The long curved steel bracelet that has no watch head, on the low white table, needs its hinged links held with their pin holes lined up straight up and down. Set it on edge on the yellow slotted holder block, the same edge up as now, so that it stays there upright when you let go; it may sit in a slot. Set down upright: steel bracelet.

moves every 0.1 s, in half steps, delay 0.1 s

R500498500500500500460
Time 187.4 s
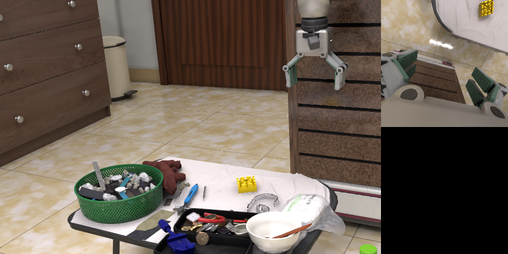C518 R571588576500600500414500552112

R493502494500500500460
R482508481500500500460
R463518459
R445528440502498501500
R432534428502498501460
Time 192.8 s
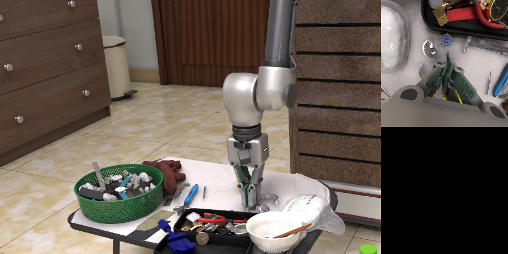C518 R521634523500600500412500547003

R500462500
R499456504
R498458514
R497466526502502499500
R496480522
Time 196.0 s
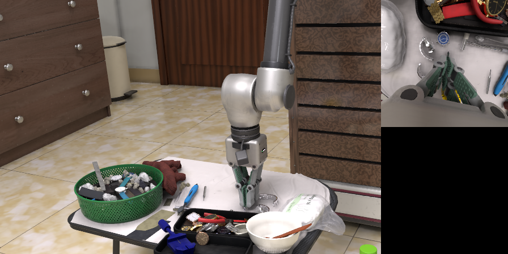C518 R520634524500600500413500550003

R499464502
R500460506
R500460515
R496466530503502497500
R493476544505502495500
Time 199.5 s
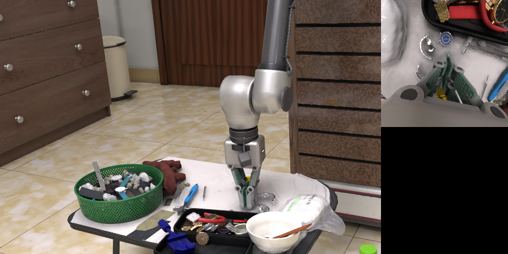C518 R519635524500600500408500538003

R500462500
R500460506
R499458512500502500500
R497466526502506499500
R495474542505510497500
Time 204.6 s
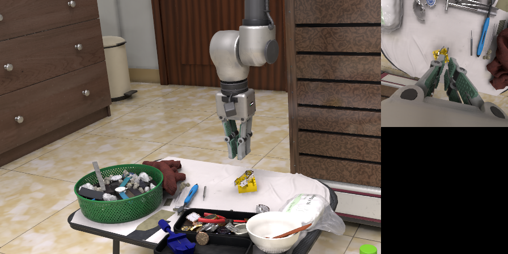C518 R518610548500600501414500552011

R500446500
R499470502
R500486500
hold
hold
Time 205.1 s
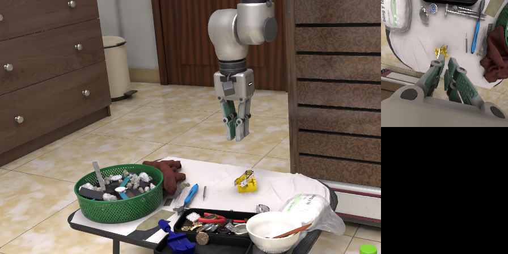C518 R517603548500600500414500552011

hold
hold
hold
hold
R502496501
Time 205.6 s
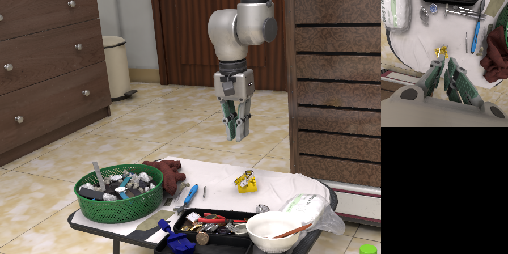C518 R517603547500600500414500552011

hold
hold
hold
hold
hold
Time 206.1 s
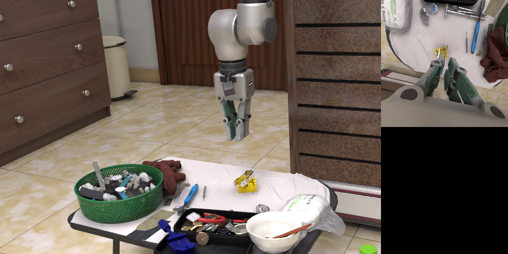C518 R518603548500600500414500552011

done
